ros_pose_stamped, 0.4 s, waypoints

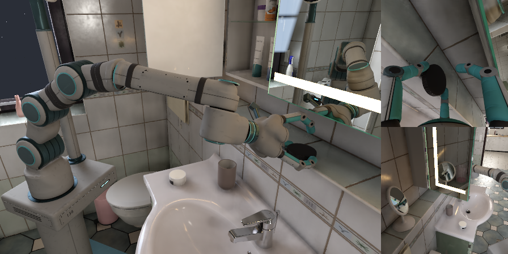R 875 191 1169, 73 60 -33, 68 -56 47, 78, tips 0 -52 179, 35 21 177, -46 27 179. Camera 816 -493 1500, -36 84 -41, 92 38 -2
pose: {position: {x: 0.8753, y: 0.1910, z: 1.1687}, orientation: {x: -0.668, y: -0.467, z: -0.577, w: 0.048}}
gripper: {position: 0.0780}
thumb: {thumb_x: 0.0000, thumb_y: -0.0525, thumb_z: 0.1786}
index: {index_x: 0.0354, index_y: 0.0207, index_z: 0.1767}
middle: {middle_x: -0.0456, middle_y: 0.0269, middle_z: 0.1786}

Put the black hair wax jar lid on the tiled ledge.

pose: {position: {x: 0.8918, y: 0.2061, z: 1.1638}, orientation: {x: -0.667, y: -0.466, z: -0.580, w: 0.047}}
gripper: {position: 0.0647}
thumb: {thumb_x: 0.0000, thumb_y: -0.0457, thumb_z: 0.1773}
index: {index_x: 0.0379, index_y: 0.0217, index_z: 0.1767}
middle: {middle_x: -0.0392, middle_y: 0.0185, middle_z: 0.1766}
